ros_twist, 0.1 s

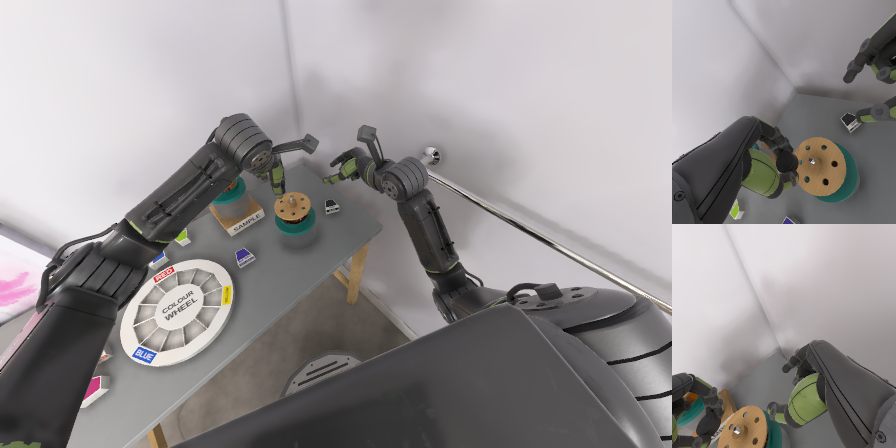R 524 -168 233, 47 67 -58, 82 -57 1, 31, tips 15 15 124, 15 79 125, 6 43 74, -10 40 65, -22 39 59. L 533 -31 212, 0 0 -100, -99 17 0, 23, tips 16 -26 124, 24 -63 125, 6 -64 125, -10 -43 56, -22 -41 51. Base. Camera 93 -23 608, 57 -21 -80, -34 -94 0

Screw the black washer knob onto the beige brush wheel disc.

right_twist: {linear: {x: 0.000, y: -0.012, z: -0.002}, angular: {x: 0.00, y: 0.00, z: 0.00}}
right_gripper: {position: 0.031}
right_thumb: {thumb_x: 0.000, thumb_y: 0.000, thumb_z: 0.000}
right_index: {index_x: 0.000, index_y: 0.000, index_z: 0.000}
right_middle: {middle_x: 0.000, middle_y: 0.000, middle_z: 0.000}
right_ring: {ring_x: 0.000, ring_y: 0.000, ring_z: 0.000}
right_little: {little_x: 0.000, little_y: 0.000, little_z: 0.000}
left_twist: {linear: {x: 0.000, y: -0.011, z: -0.001}, angular: {x: 0.02, y: 0.01, z: 0.00}}
left_gripper: {position: 0.008}
left_thumb: {thumb_x: 0.000, thumb_y: 0.000, thumb_z: 0.000}
left_index: {index_x: 0.000, index_y: 0.000, index_z: 0.000}
left_middle: {middle_x: 0.000, middle_y: 0.000, middle_z: 0.000}
left_ring: {ring_x: 0.000, ring_y: 0.000, ring_z: 0.000}
left_little: {little_x: 0.000, little_y: 0.000, little_z: 0.000}
cmd_vel: {linear: {x: 0.000, y: 0.000}, angular: {z: 0.00}}
